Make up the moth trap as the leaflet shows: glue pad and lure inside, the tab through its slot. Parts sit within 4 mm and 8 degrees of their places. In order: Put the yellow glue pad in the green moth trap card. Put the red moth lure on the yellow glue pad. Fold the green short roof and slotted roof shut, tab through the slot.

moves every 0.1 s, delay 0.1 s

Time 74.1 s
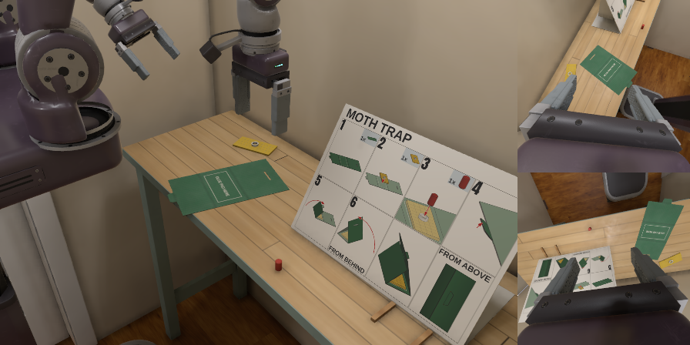C534 R500596436499600500439500579094e460484419 L442601518562573471441518421092e393493514

R504519494502521509460 L524510523498499501500
R505523493502525511485 L529513526498499501500
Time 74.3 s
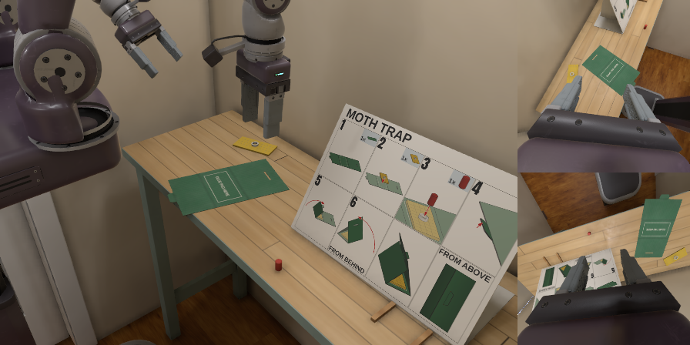C534 R500599435494600502450496586054e464485419 L445602522561573470441517421076e395495516

R505525492502526511500 L531516526498499501500
R503525491503527511500 L531518525498499501500
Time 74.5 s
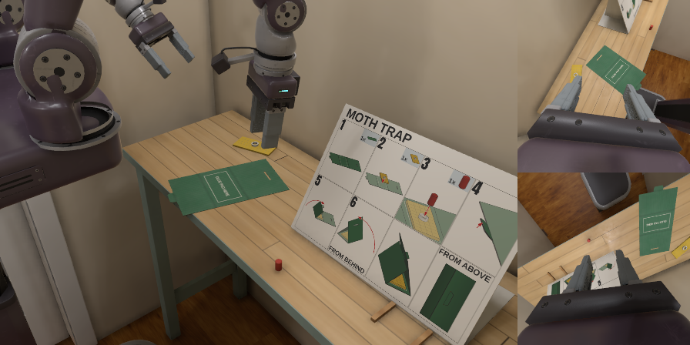C534 R501604434486599505468490594044e470489419 L452606528561573469441515421076e399499520

R502525491503527511500 L531519523498498501500
R502525492503527511500 L532520522498498501500
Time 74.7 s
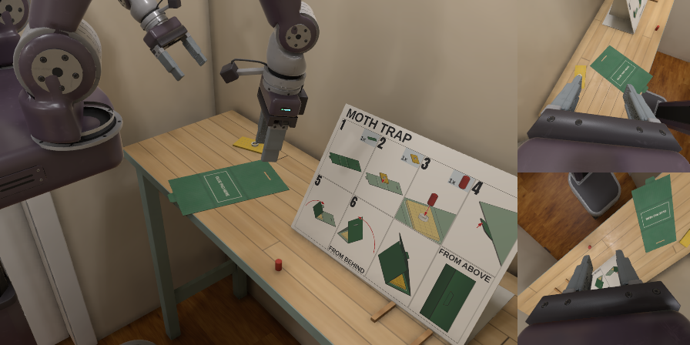C534 R502610432479597511488486598044e477493418 L459610533560573468441513420076e404504525

R503525493502527511500 L533522519499498501500
R503525492502527511500 L533524518499498501500
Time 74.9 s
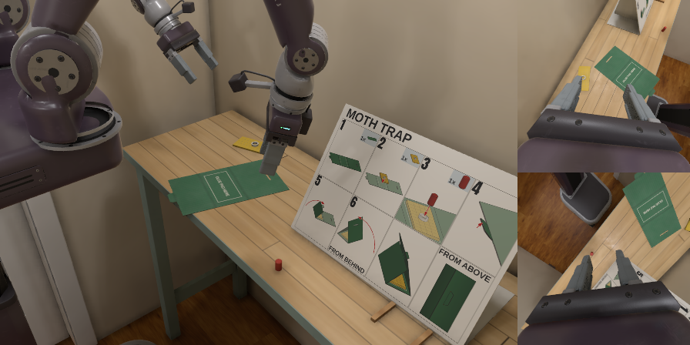C534 R503615430474595517508484598044e483498416 L466614537559573467442511419076e409510528

R503526492503527511500 L534525515498498502500
R503526493503527510500 L533527513498498502500
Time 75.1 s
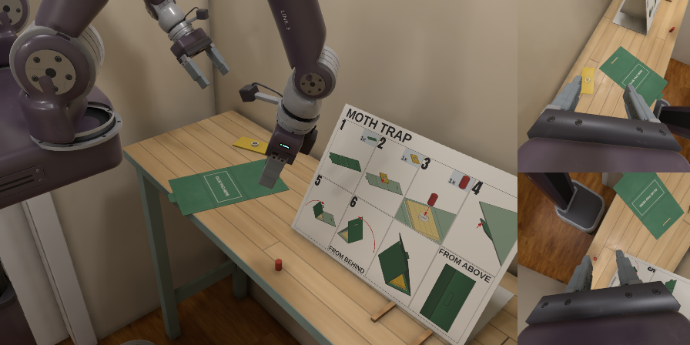C534 R504621429470592524529484595044e489504413 L473620541559574467443509419076e413517531

R502526493503527510500 L533528509499497502500
R503526493503528510500 L532530507499497502500
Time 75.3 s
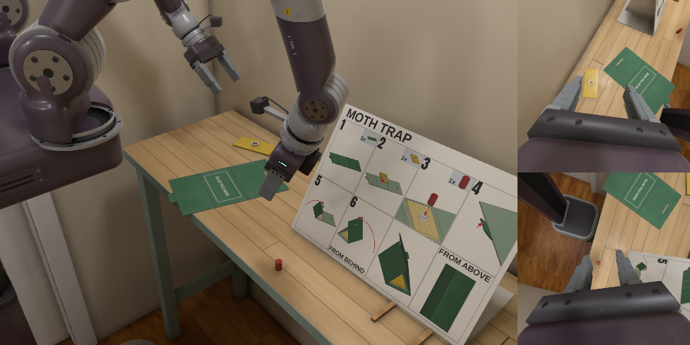C534 R505626428468589533548486586044e493510409 L480626543557574466443506418076e418524533

R503526492503527511500 L531530503499497502500
R502526492504527511500 L530532500499496502500
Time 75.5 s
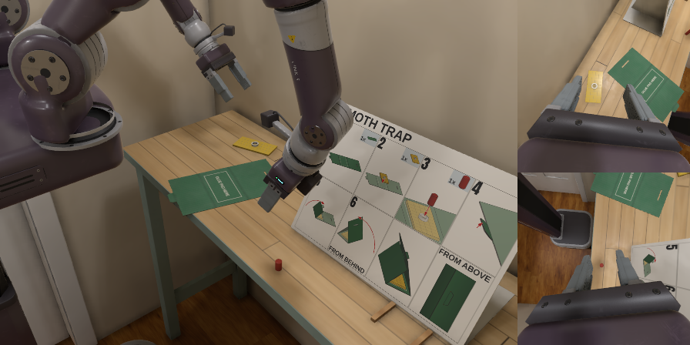C534 R506632426469586541566488574044e497516405 L487632544556575466444504417076e423532534

R502526493504527510500 L527533497499496502500
R502527493503526510500 L522533495499496501500
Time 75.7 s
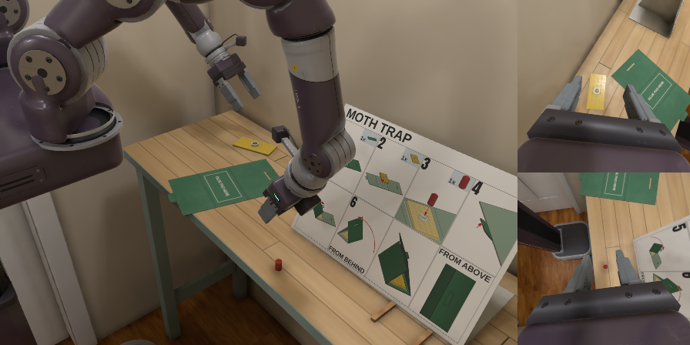C534 R506638424470582550580492560044e500523400 L494639544555576466446502416076e427540533

R500529493502520508500 L513531496
R498531495502514505500 L505529497500498500500
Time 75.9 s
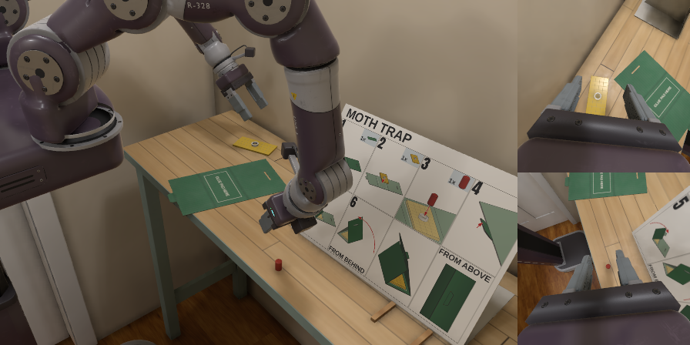C534 R507644423474578556590498544044e502530395 L498646543555576466448500415076e430549532

R496529498501507502500 L499525498
R495524499500503500500 L496520500
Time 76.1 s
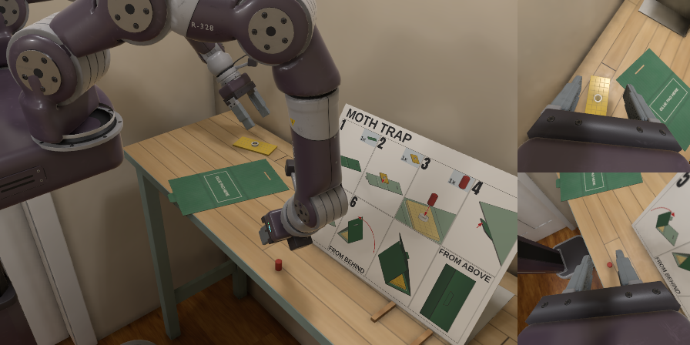C534 R507652422476576560593501536044e504541391 L499653542555577467449500414076e431557531

R497513499 L496511501
R498503500
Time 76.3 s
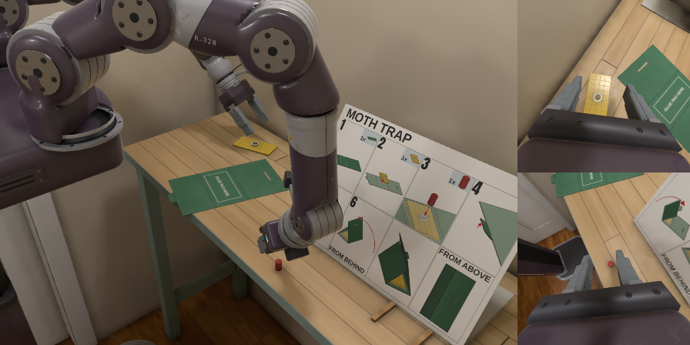C534 R506656422477576560593501535044e504544390 L498656542555577467449500414076e431560531

hold
hold
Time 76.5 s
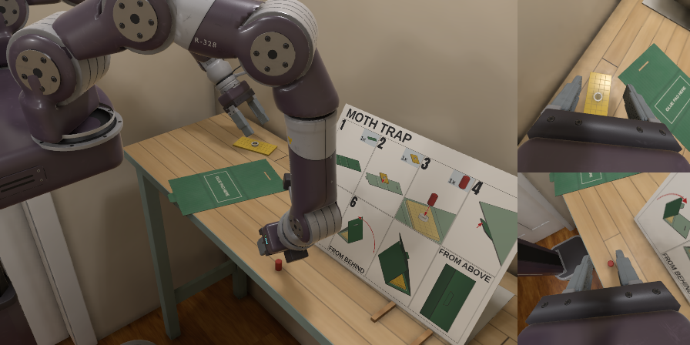C534 R506656422477577560593500535044e504544390 L498656542555576467449500414076e431560531

R499499500
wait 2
R498498500 L498499500
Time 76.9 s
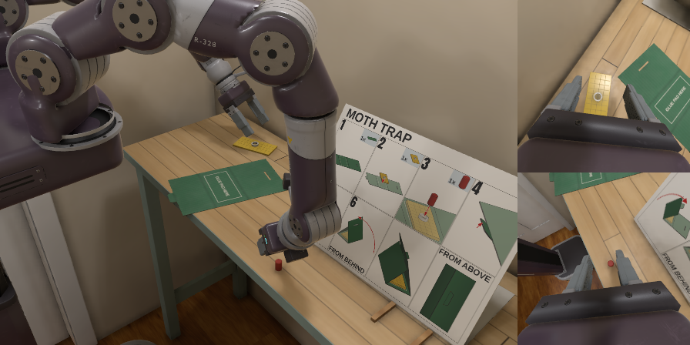C534 R506656422477577560593500536044e504544391 L498656542555577467449500414076e431560531

hold
hold
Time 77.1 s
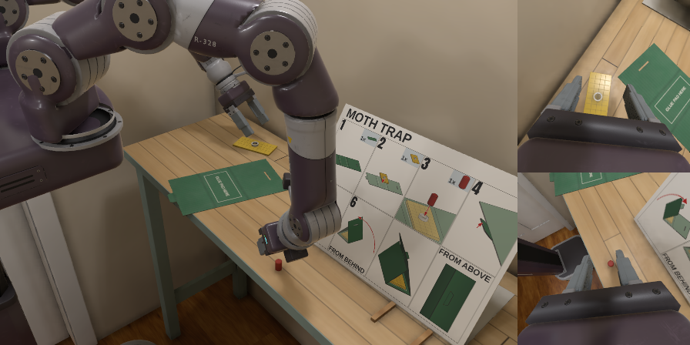C534 R506656422477577560593500536044e504544391 L498656542555577467449500414076e431560531

hold
L498509501
L497519503
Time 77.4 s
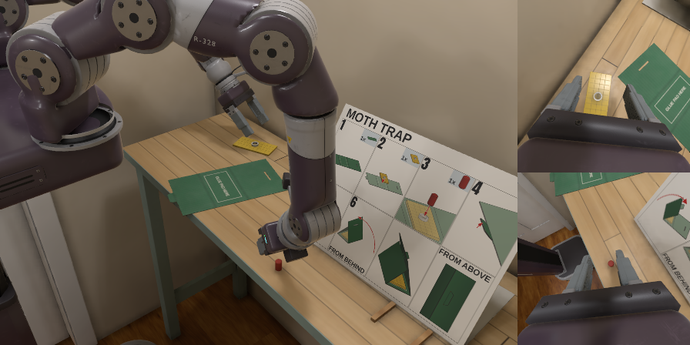C534 R506656422477577560593500536044e504544390 L498656542555577467449500414076e431560531

L497524504
L498521504
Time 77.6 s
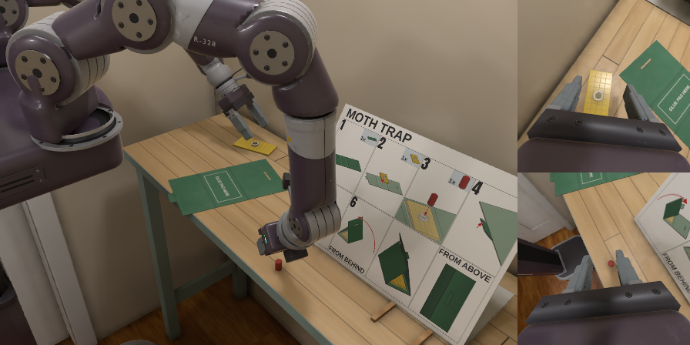C534 R506656422477577560593500536044e504544391 L498662543555577467449500414076e430568532

L498518502
L498515500
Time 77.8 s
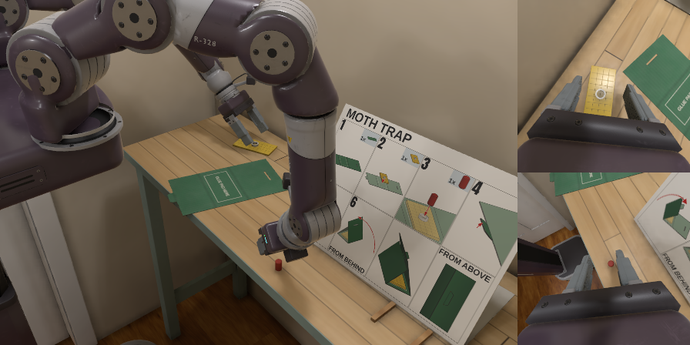C534 R506656422477577560593500536044e504544391 L498666544555577467449500414076e429573531

L499511500
L499507500
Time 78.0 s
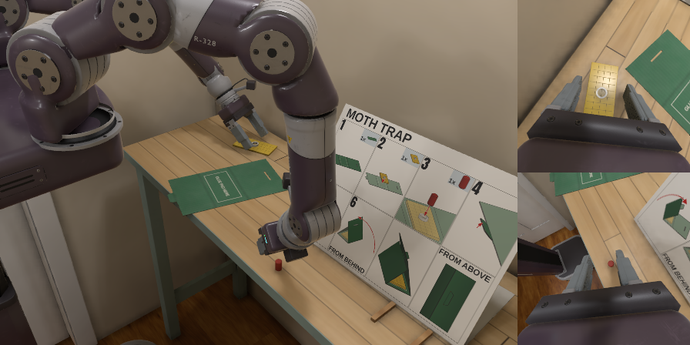C534 R506656422477577560593500536044e504544390 L497669544555577467449500414076e429576531

hold
hold
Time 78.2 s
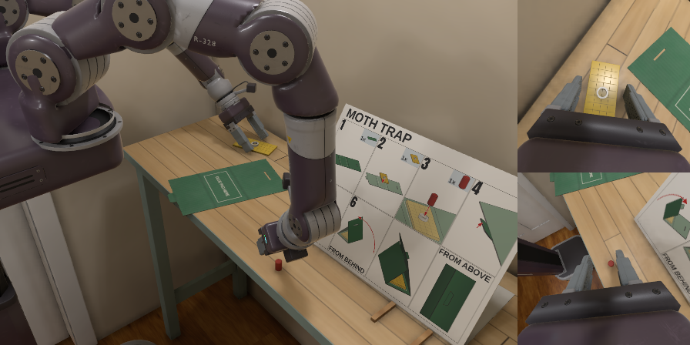C534 R506656422477577560593500536044e504544390 L498670544555577467449500414076e428577531

hold
hold
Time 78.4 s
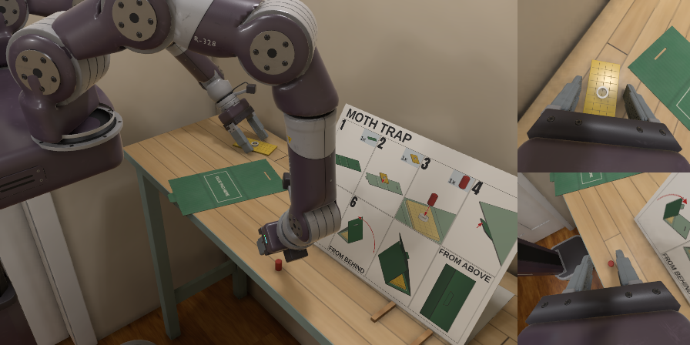C534 R506656422477577560593500536044e504544391 L498671544555577467449500414076e428577530

L499499500500500500472
hold
hold
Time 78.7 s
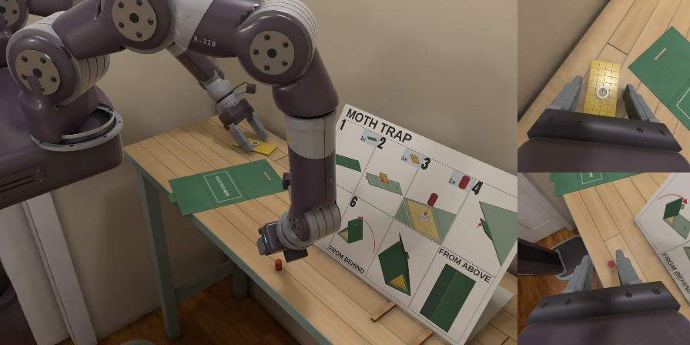C534 R506656422477577560593500536044e504544391 L498671544555577467449500414055e428578530

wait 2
L498499499500500500492
hold
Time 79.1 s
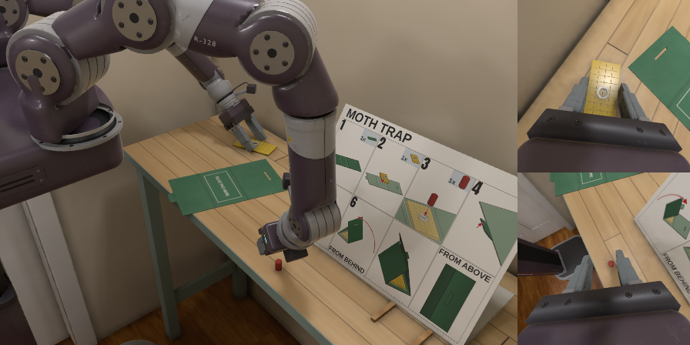C534 R506656422477577560593500536044e504544391 L498671544555577467449500414055e428578530

hold
hold
L498485500
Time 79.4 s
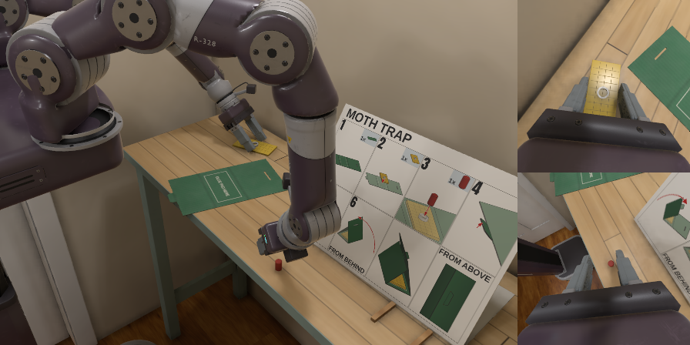C534 R506656422477577560593500536044e504544391 L498671544555577467449500414055e428577530

L497472496500501500500
L492469482500507500500
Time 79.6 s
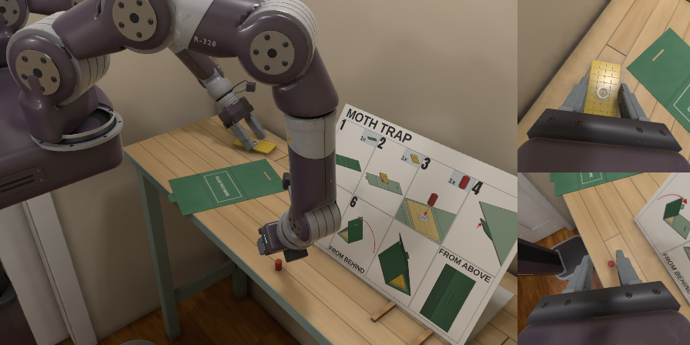C534 R506656422477577560593500536044e504544391 L498667544556576468449501414055e429575531

L485477463500513500500
L480486452500517501500
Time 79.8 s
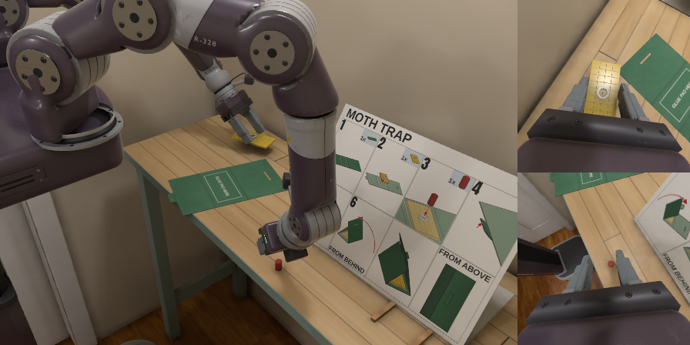C534 R506656422477577560593500536044e504544391 L496662539554577465444501417055e430566531

L477493447499520501500
L477497445499521500500
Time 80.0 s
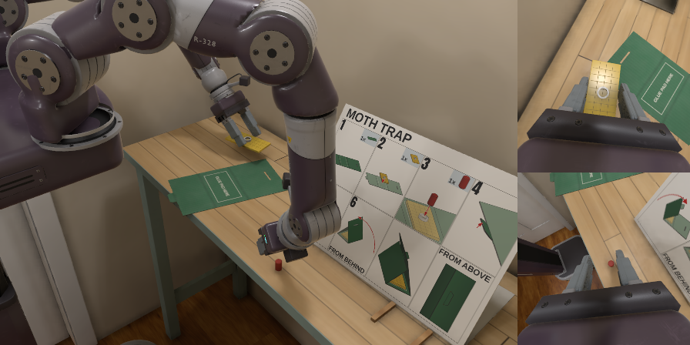C534 R506656422477577560593500536044e504544390 L491659529549577459434501425055e432559529

L476498445499521500500
L477498447499520500500
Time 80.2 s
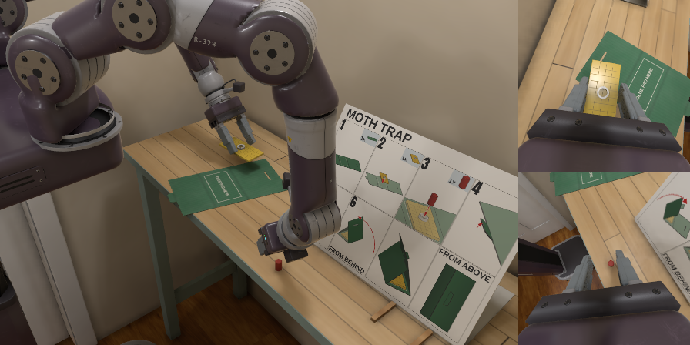C534 R506656422477577560593500536044e504544391 L487659517542577452424501435055e433555526

L477498449499520500500
L480499455499517501500
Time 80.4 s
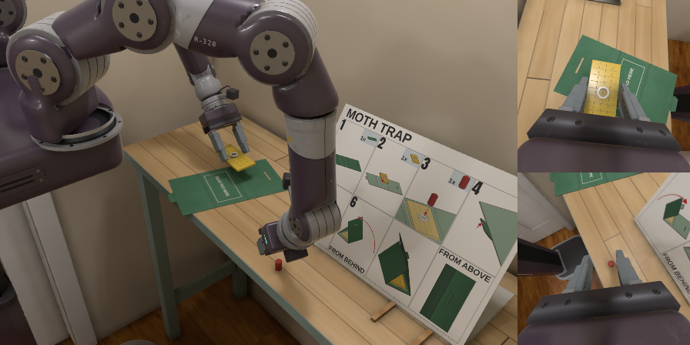C534 R506656422477577560593500536044e504544391 L482659507535577446416501446055e435553522

L483501462499514501500
L487507474500511500500
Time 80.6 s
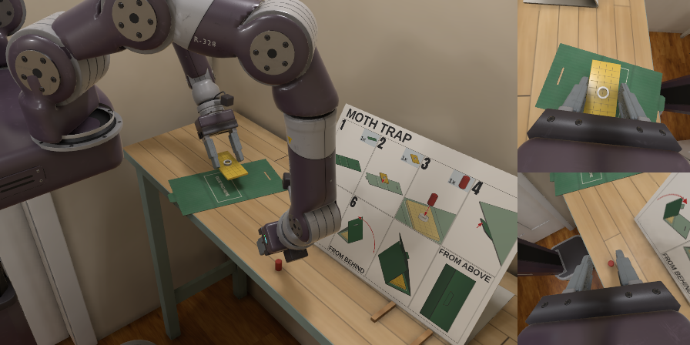C534 R506656422477577560593500536044e504544391 L478659496527577442409500458055e437551517

L491510485500507500500
L495508493
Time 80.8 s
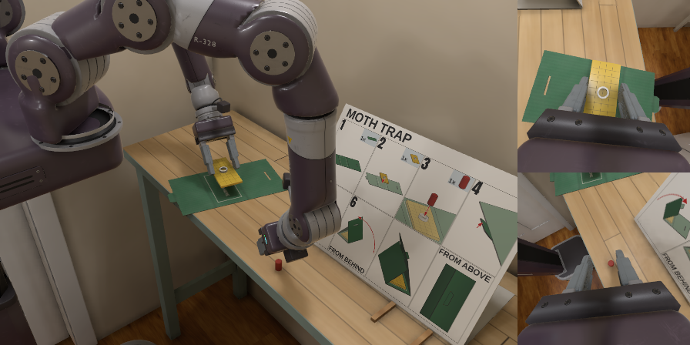C534 R506656422477577560593500536044e504544391 L476661493524577441407500463055e438552516

hold
hold
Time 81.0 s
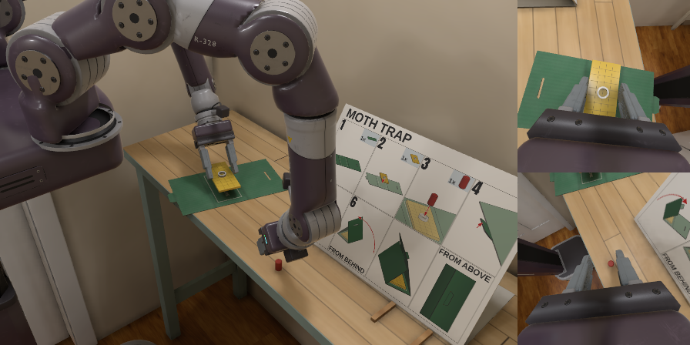C534 R506656422477577560593500536044e504544391 L476663492523577440407500464055e438554515

hold
L498505502
L497511504499501499500
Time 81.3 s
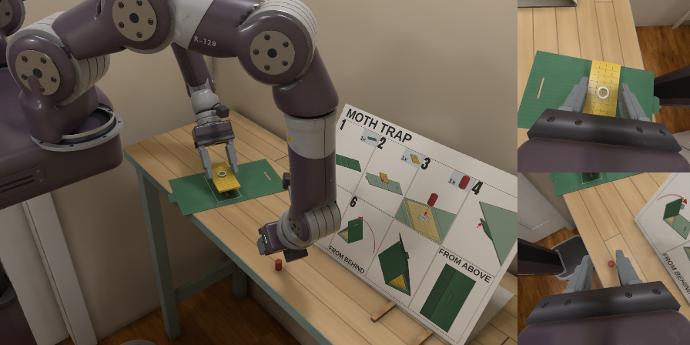C534 R506656422477577560593500536044e504544391 L476663492523577440407500464055e438555515

L497513504
L498512503
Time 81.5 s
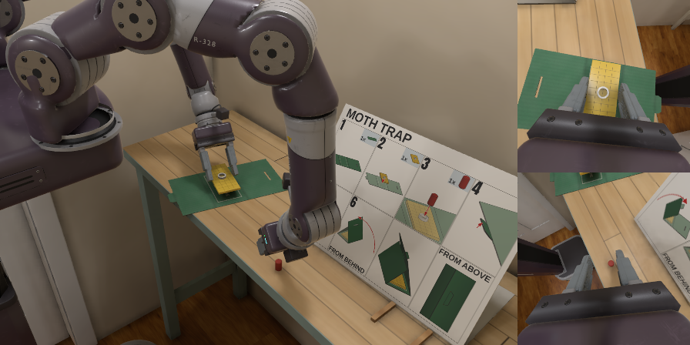C534 R506656422477577560593500536044e504544391 L475665493523576440406500465055e438557516

L499509501
L499507500
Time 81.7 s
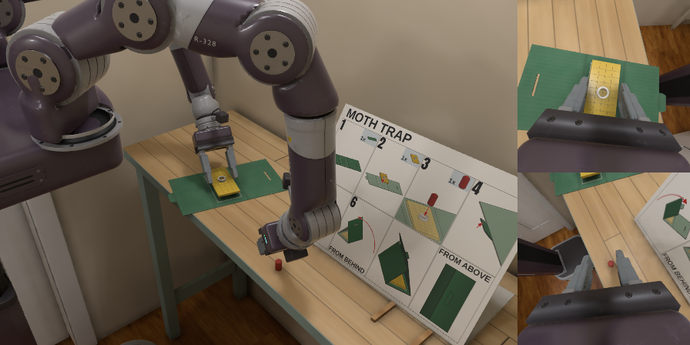C534 R506656422477577560593500536044e504544391 L475668493523576439406500465055e438561516

hold
L498500500500500500517
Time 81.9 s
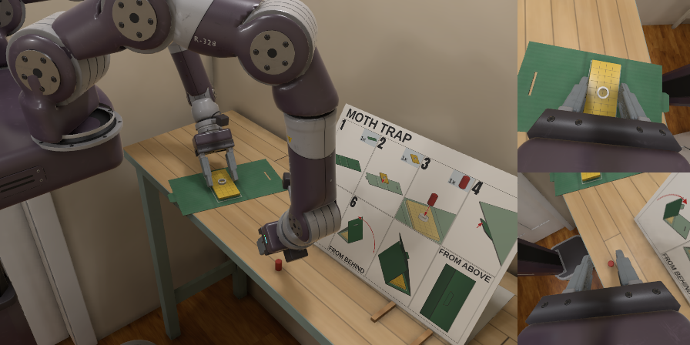C534 R506656422477577560593500536044e504544391 L475670493523576439406500465055e438562516

hold
hold
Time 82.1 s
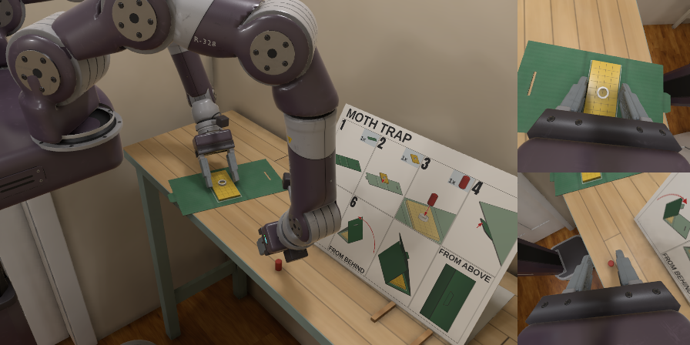C534 R506656422477577560593500536044e504544391 L475670493523576439406500465072e438562516

hold
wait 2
R501507503 L499488500
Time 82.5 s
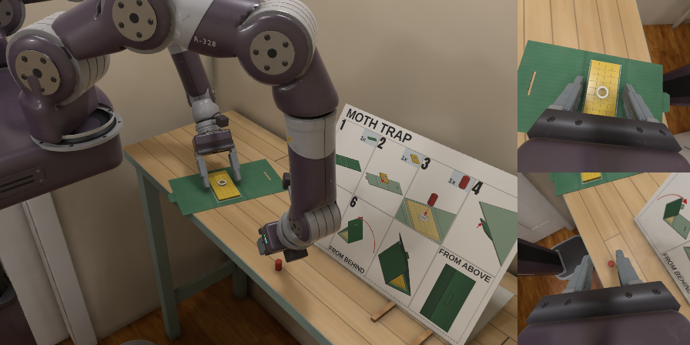C534 R506656422477577560593500536044e504544391 L475670493523576439406500465072e438562516

R503515506 L496477500
R503518506 L483474500502500501500
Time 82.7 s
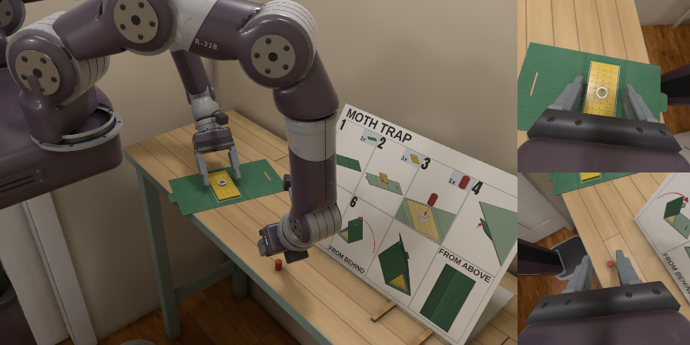C534 R506658423477577560593500536044e504545391 L475667493523576440406500465072e438560516

R502516505500499499500 L469480499503500503500
R501514503 L458488499504500503500
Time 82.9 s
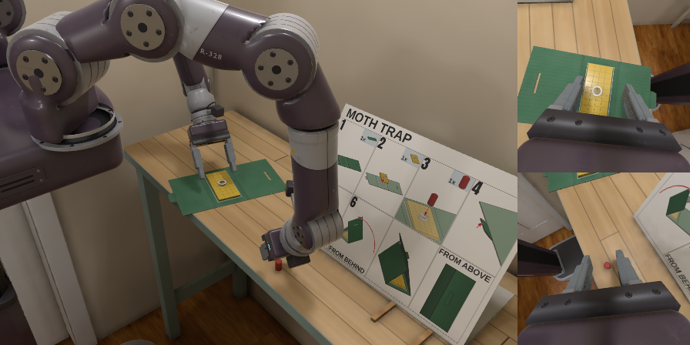C534 R507662424476576560593500536044e505549392 L471662493522578441407500464072e437553516

R499513501 L453496499504500503460
R499511500 L452500499505500504460
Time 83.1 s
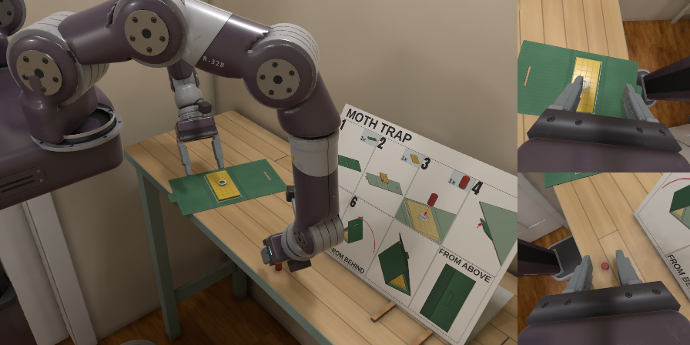C534 R508665424476577560593500537044e505552393 L462660493521580444407499464072e435548517

R499508500 L456500499504501504460
L462500499504501503460
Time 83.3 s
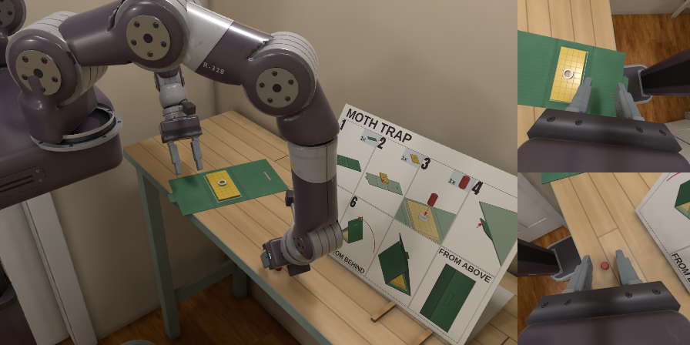C534 R508667424477577560593500537044e506555393 L453660493519582446407498464032e432545518

R499500500500501500465 L467501499503500503468
L473500499503500503500
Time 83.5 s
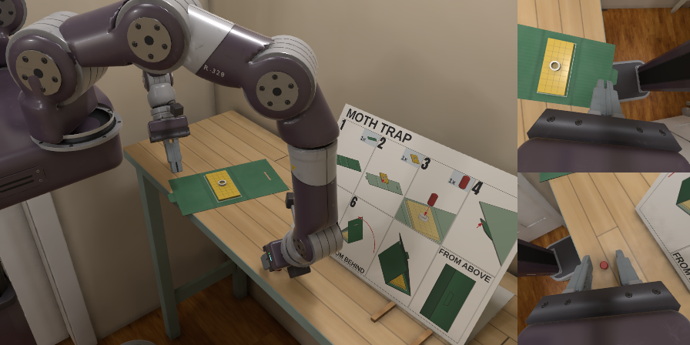C534 R508668424477577560593500537044e506556393 L446660493518584448407498464000e429543519

R498499500500500500500 L479500500
L488500500
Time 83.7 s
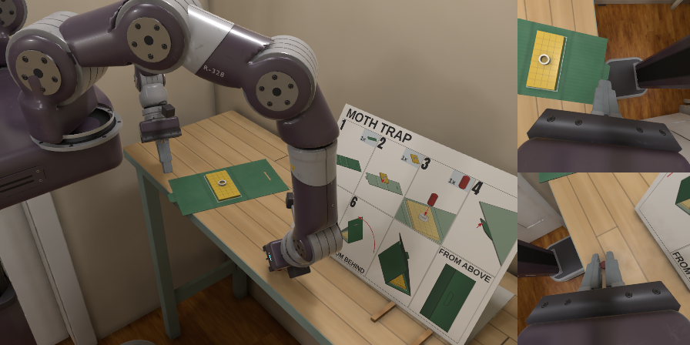C534 R508668424477576560593500536013e506556393 L441660493517585450407497464000e427542519

hold
hold
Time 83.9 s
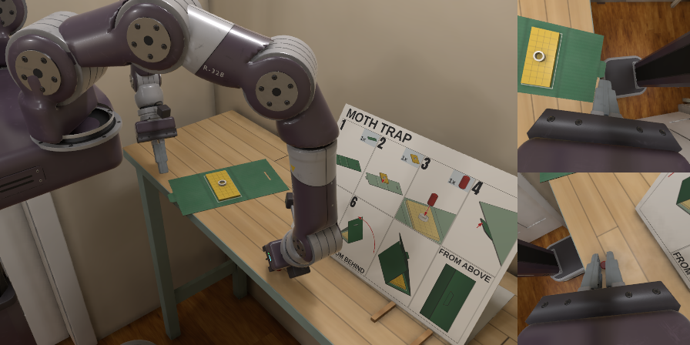C534 R508668424477576560593500536013e506556393 L439660493516585450407497464000e426542520

hold
hold
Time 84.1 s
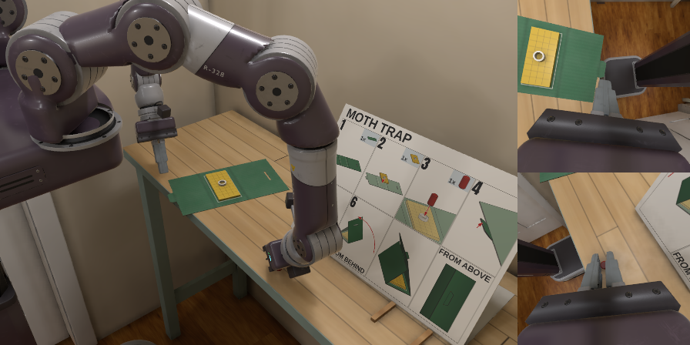C534 R508668424477577560593500536013e506556393 L439660493516585450407497464000e426542520

hold
R498485502
R496473507
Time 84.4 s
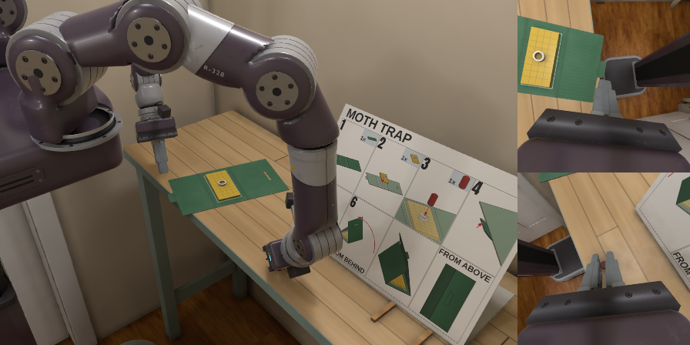C534 R508668424477576560593500536013e506556393 L439660493516585450407497464000e426542520

R488475523
R479485539
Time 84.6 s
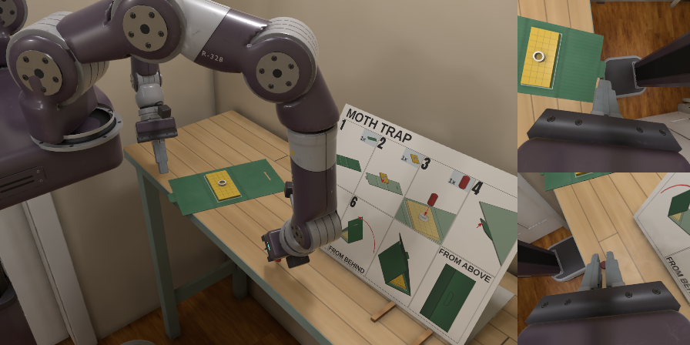C534 R507661426477577560593500536013e505551394 L439660493516585450407497464000e426542520

R475492548
R474495551
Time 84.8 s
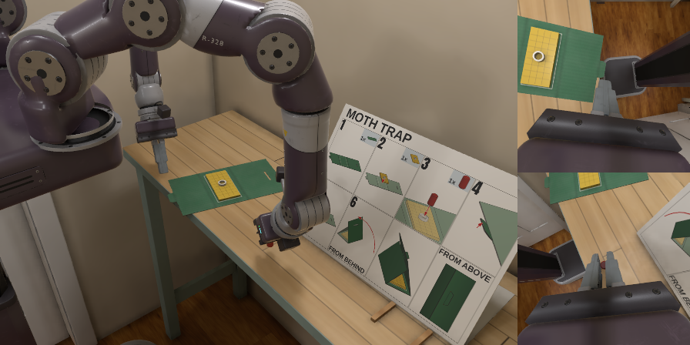C534 R502659436477577560593500536013e505547400 L439660493516585450407497464000e426542520

R474497551
R474498549
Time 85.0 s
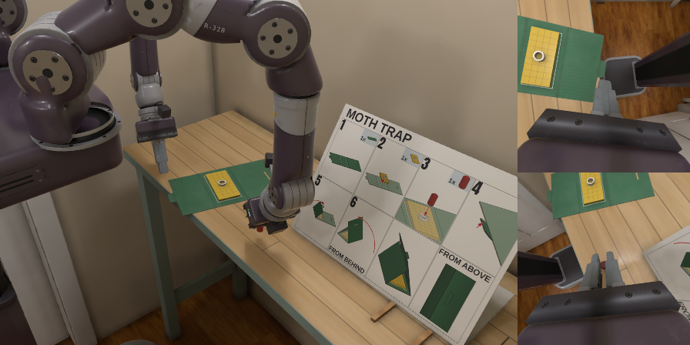C534 R497659447476577559593500536013e504546409 L439660493516585450407496464000e426542520

R474497549
R474497550
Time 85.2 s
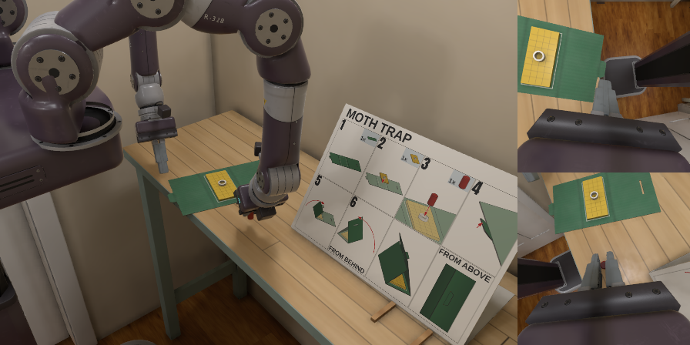C534 R491659459477577559593500536013e500545424 L439660493516585450407497464000e426542520

R474497551 L499499500
R475497551
